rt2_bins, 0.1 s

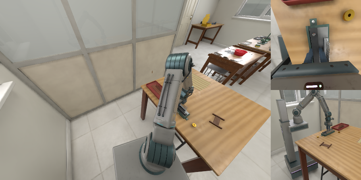R 349 -387 814, 0 1 -100, 19 -98 -1, 22. Base. Camera 1 126 1514, 67 -21 -71, -30 -96 0

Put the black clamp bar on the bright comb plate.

0 128 128 127 128 128 128 255 128 128 128
